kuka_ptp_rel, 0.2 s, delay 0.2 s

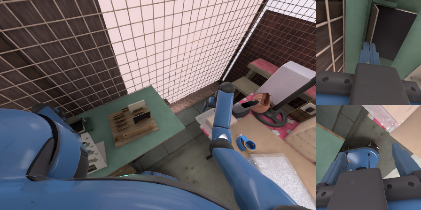R joints 2 33 79 0 -112 -2, 617 -234 226, 0 0 -100, 0 -100 0, 94. L joints 68 38 54 6 -78 -113, 337 786 146, 18 18 -97, -68 -68 -26, 1. Torso joints 747. Base. Camera 102 18 903, 57 14 -81, 24 -97 0

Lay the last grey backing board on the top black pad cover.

L: PTP_REL {A1 0.00, A2 0.11, A3 -0.16, A4 0.00, A5 -0.01, A6 -0.02}
L: GRIP(39.9)
